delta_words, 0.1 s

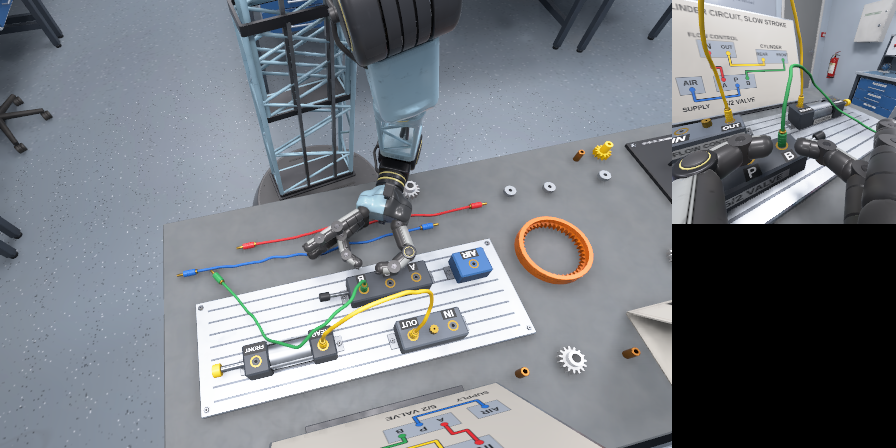R 51 695 306, -28 20 -94, -96 0 29, 25, tips 0 -25 157, 30 119 162, 0 23 160, -30 120 161. Base. Camera 781, -1 86 51, 100 2 0

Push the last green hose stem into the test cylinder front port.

R right 1 up 7 away 3 tipaway 0 open 1t500501501i500505495m500501500r500505497 B500500500
